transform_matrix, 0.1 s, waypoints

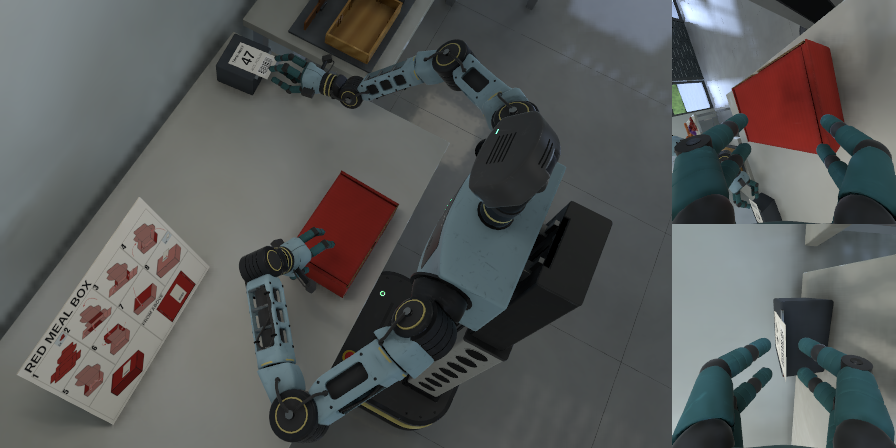R 679 -333 79, 98 9 -17, -17 -1 -98, 28, tips 19 -21 131, 19 23 131, -19 23 131, -19 -21 131. L 344 104 155, -27 -61 -74, 30 68 -67, 75, tips 18 46 131, 19 -45 131, -19 -46 131, -19 46 131. Base. Camera 200 606 1594, 8 -38 -92, -88 -46 11
right matrix: 0.091 -0.174 0.981 0.679 -0.996 -0.011 0.090 -0.333 -0.005 -0.985 -0.174 0.079; gripper: 0.028; thumb: 0.019 -0.021 0.131; index: 0.019 0.023 0.131; middle: -0.019 0.023 0.131; ring: -0.019 -0.021 0.131
left matrix: -0.917 0.297 -0.265 0.344 0.398 0.682 -0.614 0.104 -0.001 -0.669 -0.744 0.155; gripper: 0.075; thumb: 0.018 0.046 0.131; index: 0.019 -0.045 0.131; middle: -0.019 -0.046 0.131; ring: -0.019 0.046 0.131
base: 0.000 0.000 0.000

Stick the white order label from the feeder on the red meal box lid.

right matrix: 0.089 -0.172 0.981 0.696 -0.996 -0.010 0.088 -0.331 -0.005 -0.985 -0.172 0.078; gripper: 0.021; thumb: 0.019 -0.017 0.131; index: 0.019 0.019 0.131; middle: -0.019 0.024 0.131; ring: -0.019 -0.018 0.131
left matrix: -0.917 0.297 -0.266 0.344 0.399 0.681 -0.614 0.104 -0.002 -0.669 -0.743 0.155; thumb: 0.018 0.044 0.131; middle: -0.019 -0.045 0.131; ring: -0.019 0.045 0.131
base: 0.001 0.000 0.000
